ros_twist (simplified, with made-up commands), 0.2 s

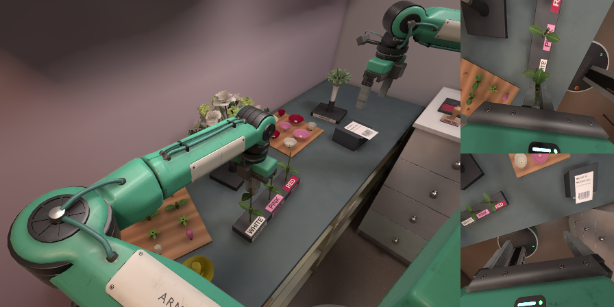R 450 -363 336, 0 0 -100, 0 -100 0, 110. L 499 52 186, 0 -1 -100, -97 -24 0, 10. Base. Camera 177 345 687, 62 -43 -65, -59 -80 -3

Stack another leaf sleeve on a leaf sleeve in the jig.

right_twist: {linear: {x: 0.000, y: 0.000, z: 0.000}, angular: {x: 0.00, y: 0.00, z: 0.00}}
right_gripper: {position: 0.110}
left_twist: {linear: {x: 0.002, y: 0.002, z: -0.022}, angular: {x: 0.00, y: 0.00, z: 0.00}}
left_gripper: {position: 0.007}
cmd_vel: {linear: {x: 0.000, y: 0.000}, angular: {z: 0.00}}
